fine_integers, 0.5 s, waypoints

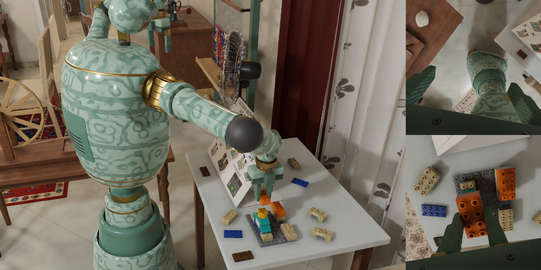R 280 -453 124, -1 0 -100, 91 -41 -1, 30. L 350 221 486, 1 1 -100, 1 -100 -1, 110. Base. Camera -530 -1101 932, 56 67 -49, 76 -65 -1
28017,-45269,12414,-26294,-17072,157,3045,34960,22141,48579,-31314,-95,-96,11000,0,0,0

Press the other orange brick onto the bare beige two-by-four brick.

30562,-54548,8344,-26763,-16515,203,42,34994,22135,48571,-31308,-95,-115,11000,-8,-2,-1
